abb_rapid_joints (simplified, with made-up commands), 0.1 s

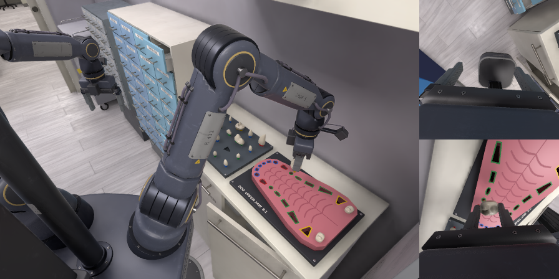R joints 11 13 -48 97 -1 57 46, 284 -544 888, 0 0 -100, -98 22 0, 38. L joints -22 24 -5 93 -18 70 25, 456 133 955, 0 0 -100, 0 -100 0, 110. Torso joints 428. Base. Camera -257 -352 1454, 74 11 -66, 11 -99 -4
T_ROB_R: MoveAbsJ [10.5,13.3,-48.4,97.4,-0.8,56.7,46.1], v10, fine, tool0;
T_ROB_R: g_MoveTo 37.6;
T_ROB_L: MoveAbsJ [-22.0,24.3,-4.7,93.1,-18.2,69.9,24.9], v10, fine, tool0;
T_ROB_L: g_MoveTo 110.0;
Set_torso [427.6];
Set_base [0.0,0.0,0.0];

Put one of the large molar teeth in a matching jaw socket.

T_ROB_R: MoveAbsJ [18.5,16.5,-49.9,92.1,5.3,58.8,44.7], v400, fine, tool0;
T_ROB_R: g_MoveTo 27.8;
Set_base [0.0,0.1,0.0];
